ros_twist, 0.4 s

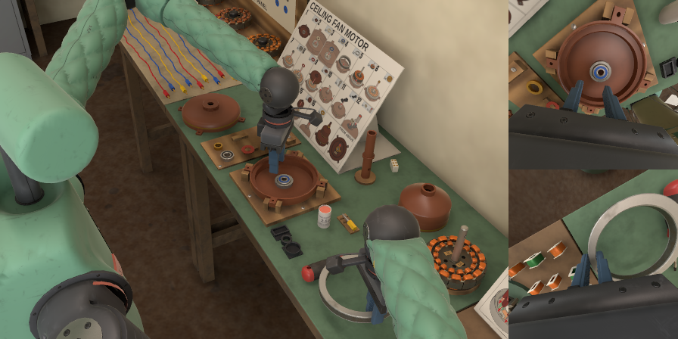R 551 -280 67, -1 -1 -100, 23 97 -1, 14. L 603 176 68, 0 0 -100, -72 -69 0, 37. Camera 59 -757 963, 35 68 -65, 89 -46 -1

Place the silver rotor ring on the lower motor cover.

right_twist: {linear: {x: 0.039, y: 0.197, z: 0.106}, angular: {x: -0.01, y: 0.00, z: 0.25}}
right_gripper: {position: 0.000}
left_twist: {linear: {x: -0.080, y: 0.215, z: 0.031}, angular: {x: 0.00, y: 0.00, z: 0.00}}
left_gripper: {position: 0.037}
